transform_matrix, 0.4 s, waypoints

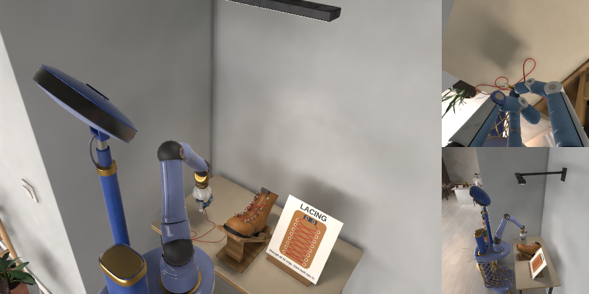R 436 212 922, 0 0 -100, 10 -99 0, 13, tips 0 27 100, 7 2 134, -8 2 134. Base. Camera -517 -618 2174, 65 50 -57, 62 -79 2
matrix: 0.995 0.104 0.003 0.436 0.104 -0.995 0.000 0.212 0.003 0.000 -1.000 0.922; gripper: 0.013; thumb: 0.000 0.027 0.100; index: 0.007 0.002 0.134; middle: -0.008 0.002 0.134
base: 0.000 0.000 0.000

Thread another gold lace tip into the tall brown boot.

matrix: 0.994 -0.009 -0.110 0.417 -0.009 -1.000 -0.004 0.156 -0.110 0.005 -0.994 1.000; gripper: 0.000; thumb: 0.000 0.027 0.099; index: 0.001 0.001 0.130; middle: -0.002 0.002 0.130
